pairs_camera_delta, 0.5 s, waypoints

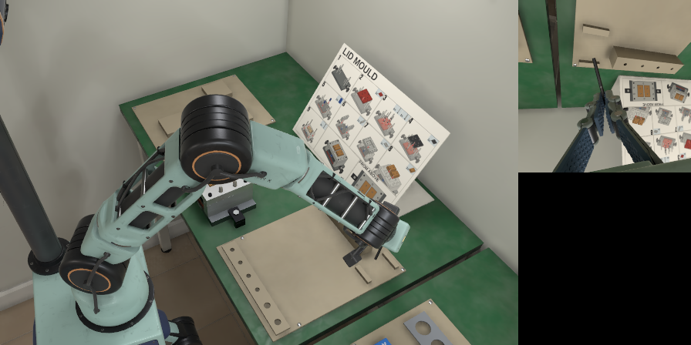R 284 133 1144, 32 17 93, -84 -41 36, 5. Base. Camera 1059, 1 -68 -73

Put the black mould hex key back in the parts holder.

position x=+15 y=+32 z=+22 rotation rx=-22.6 ry=-3.5 rz=+25.3 grip=-5 | base forward=+0 left=+0 turn_left=+0.0
